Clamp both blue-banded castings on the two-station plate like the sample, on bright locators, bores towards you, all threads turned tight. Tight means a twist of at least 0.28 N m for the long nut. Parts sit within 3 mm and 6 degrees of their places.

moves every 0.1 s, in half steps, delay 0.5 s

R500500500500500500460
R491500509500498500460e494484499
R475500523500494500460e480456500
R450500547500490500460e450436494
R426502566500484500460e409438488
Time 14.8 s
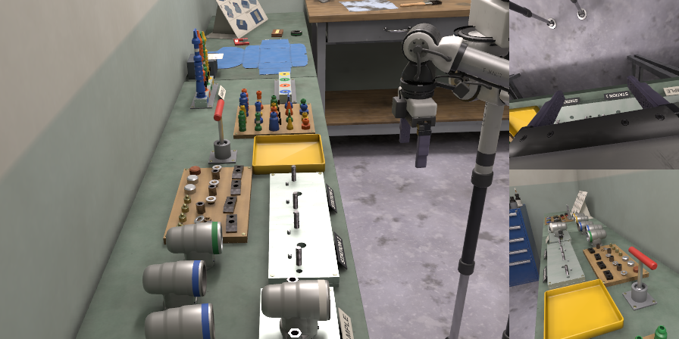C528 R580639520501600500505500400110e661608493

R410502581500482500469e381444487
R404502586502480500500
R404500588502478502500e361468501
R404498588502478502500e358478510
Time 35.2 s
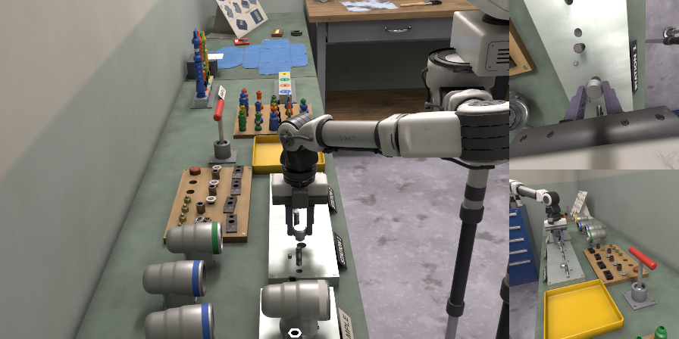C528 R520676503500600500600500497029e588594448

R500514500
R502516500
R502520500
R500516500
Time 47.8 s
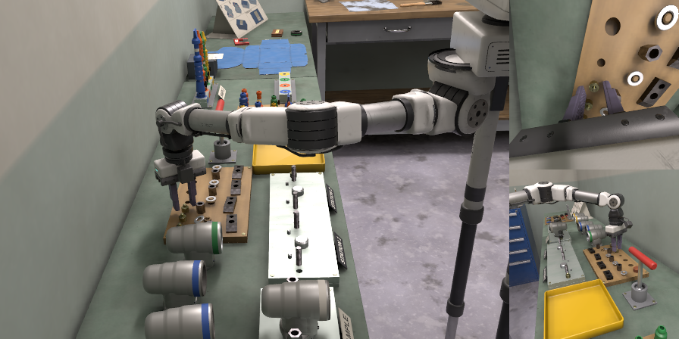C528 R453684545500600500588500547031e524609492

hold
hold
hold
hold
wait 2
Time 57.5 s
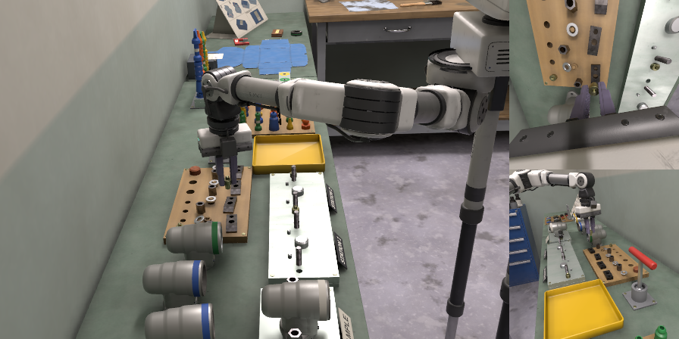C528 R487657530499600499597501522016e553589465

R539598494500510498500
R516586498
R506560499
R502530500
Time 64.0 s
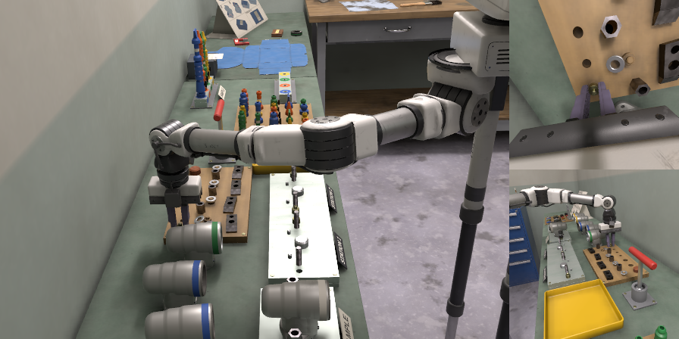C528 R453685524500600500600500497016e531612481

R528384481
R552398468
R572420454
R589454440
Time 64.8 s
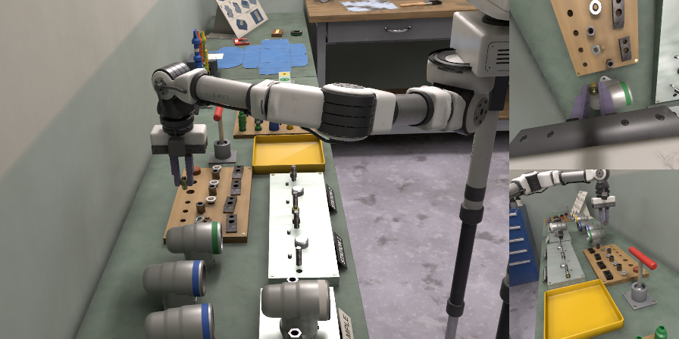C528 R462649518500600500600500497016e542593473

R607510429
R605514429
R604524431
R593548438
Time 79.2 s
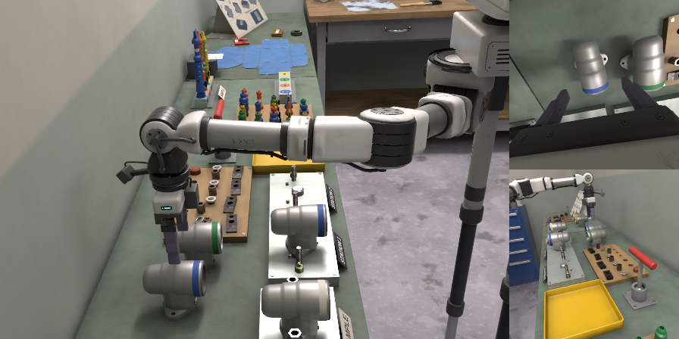C528 R461659467501600500502500600092e551603462

R500524498
R500542498
R500554498
R500560500
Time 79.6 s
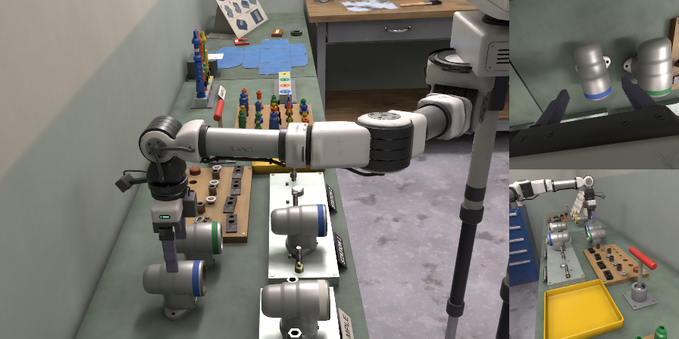C528 R461660466500600500502500600092e551603462

R500558500
R500546500
R500532500
R500516500
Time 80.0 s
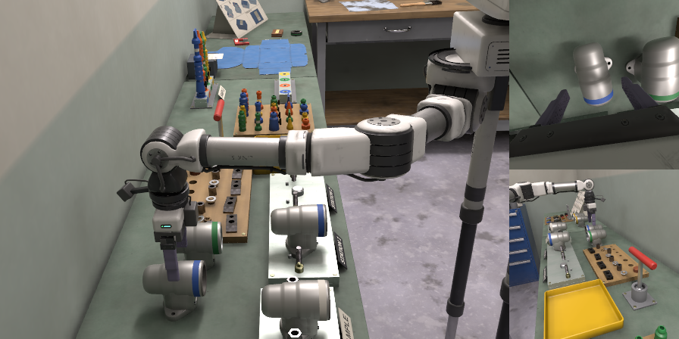C528 R461668466500600500502500600092e551607461

hold
hold
R500498500500500500460
R500500500500500500460
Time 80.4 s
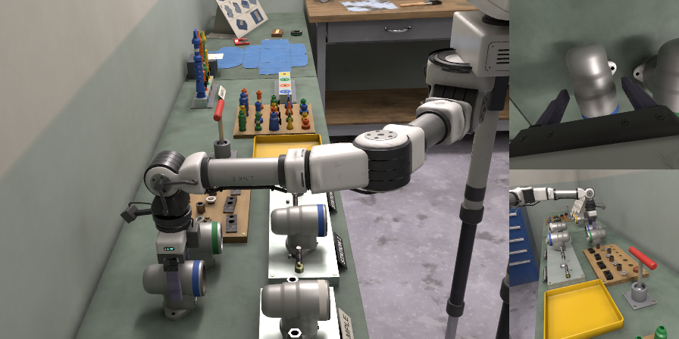C528 R461677466500600500502500600092e551611461

R500500500500500500460
hold
R500500500500500500460
R500500500500500500460
R500500500500500500490
R500500500500500500490
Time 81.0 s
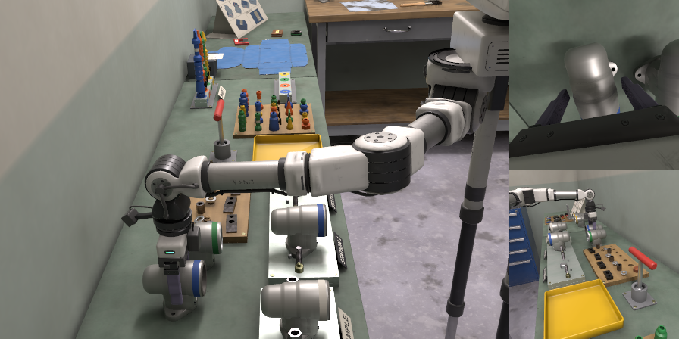C528 R461678466500600500502500600083e551612461

R500500500500500500490
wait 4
R500476500
R500448500
R500408502
R507380509
R519370528
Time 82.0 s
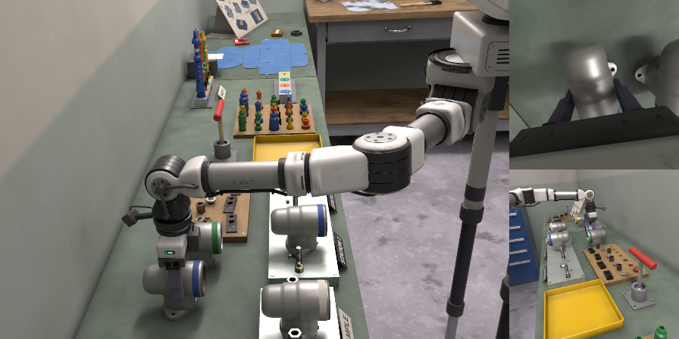C528 R461678466500600500502500600064e551612461

R533380548
R548404572
R560426589e536462488
R571450603e538472486
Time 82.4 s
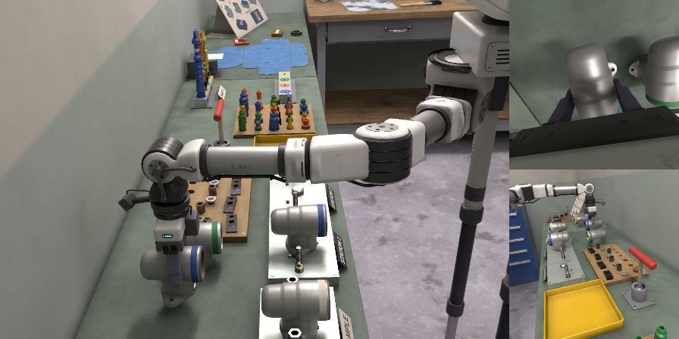C528 R461663467501600500502500600064e552604461

R573466607e533474490
R576482611e529474493
R576492611
R576502611
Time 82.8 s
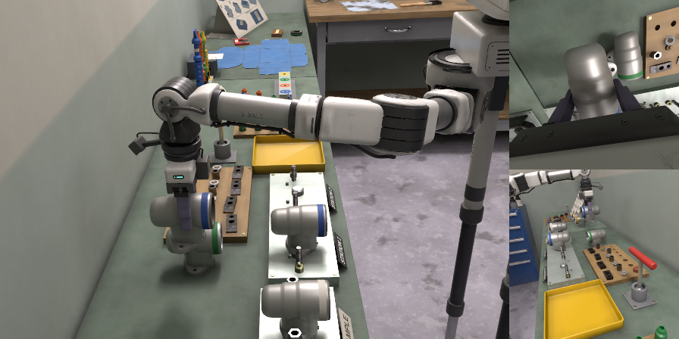C528 R470643480500600500502500600064e558593460

R574506611
R574510611
R576514611e479508510
R574520611e465524510
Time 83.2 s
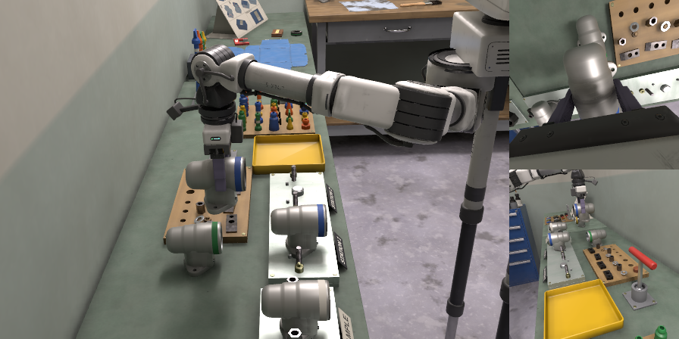C528 R485639502500600500502501600064e564588458

R572524611e456518519
R570532608
R571540605
R564558594
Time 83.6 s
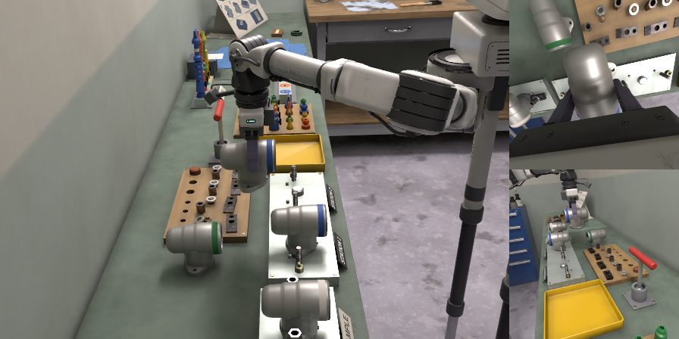C528 R503642528500600499502501600064e563586459

R554570578
R533568550
R515554524
R505528507
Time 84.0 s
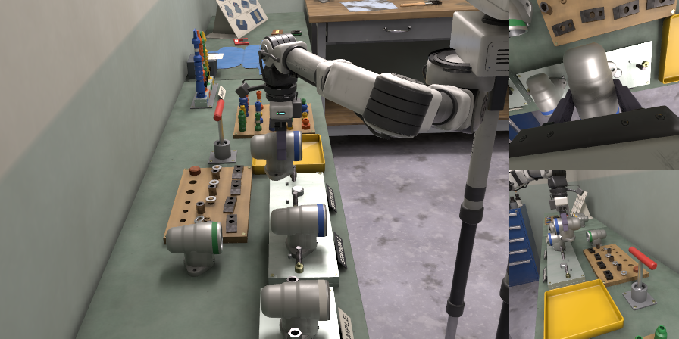C528 R515648547499600500502500600064e554587465

R502508502500500498500
hold
hold
R498504502500498502500
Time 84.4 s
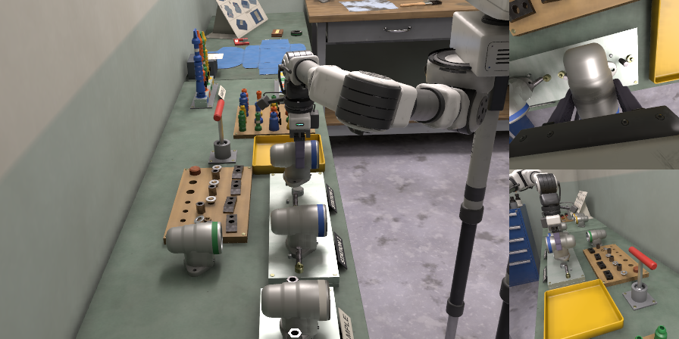C528 R523662558499600500502500600064e545589471

R498512502
R498514502
R500512502
R500516500
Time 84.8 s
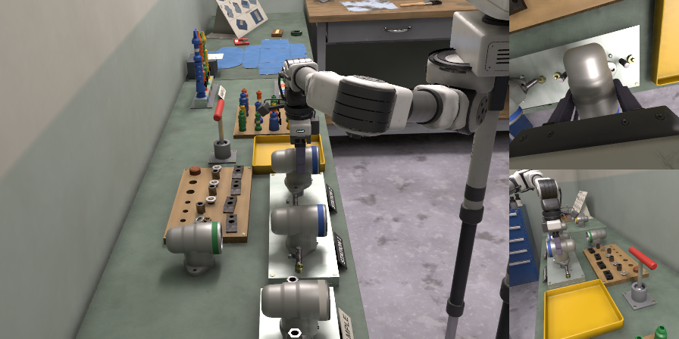C528 R523663558501600500502500600064e545590471

R500522500
R500518500
R500510500
hold
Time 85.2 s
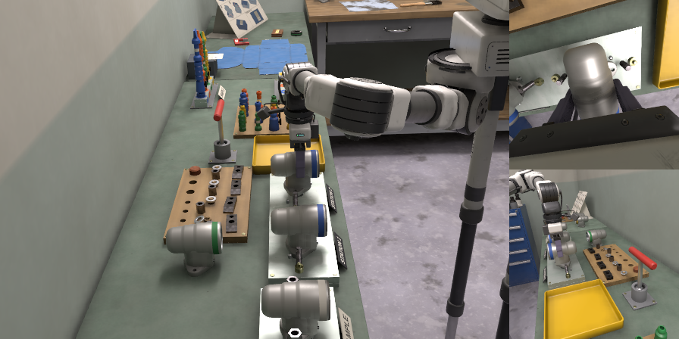C528 R523667558500600500501500600064e543591472

R500498500
hold
hold
R500496500
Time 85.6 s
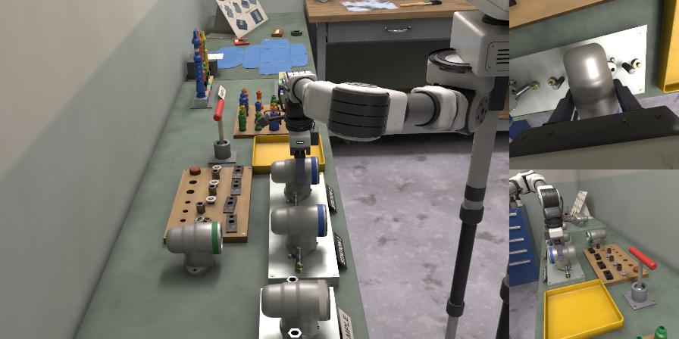C528 R523671558500600499501501600064e542593472

hold
hold
hold
R500500500500500500522
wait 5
R500492500
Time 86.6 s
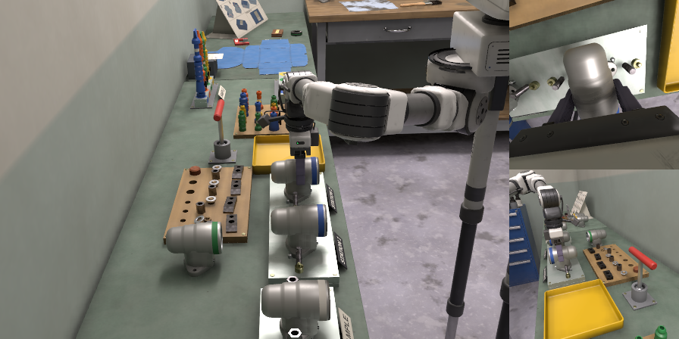C528 R523671558500600500501500600064e542593472

R500472500
R495446506500506500500
R482416518502522500500
R462408532500546500460
